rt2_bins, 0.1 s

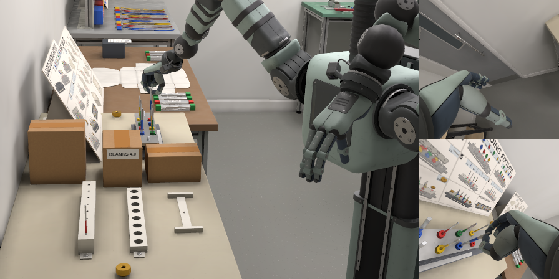R 246 -680 146, 5 -12 -99, 38 -92 13, 0, tips 14 29 90, 16 44 92, 6 36 59, -8 34 52. L 470 381 330, 0 0 -100, -97 -23 0, 81, tips 13 10 103, 18 -89 104, 3 -89 105, -11 -90 102. Base. Camera 1155 1148 718, -49 -80 -33, -86 51 4

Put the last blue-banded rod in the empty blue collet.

0 128 128 126 128 128 128 255 128 128 128 128 128 128 128 128 128 128 128 128 128 128 128 128 128 128 0 128 128 128 128 128 128 128 128 128 128 128 128 128 128 128
